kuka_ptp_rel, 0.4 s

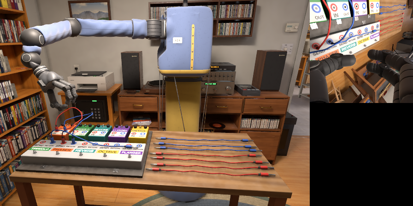R joints 97 67 -107 79 -60 40 32, 799 -538 255, 13 64 -76, 15 74 65, 22, tips 0 -23 158, 15 22 160, -15 22 160. Torso joints 814. Base. Camera 1541 -42 537, -94 -13 -33, -13 99 -1

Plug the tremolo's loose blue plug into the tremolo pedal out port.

PTP_REL {A1 1.89, A2 -4.89, A3 -3.52, A4 9.13, A5 3.58, A6 -10.56, A7 -17.57}
GRIP(21.8)
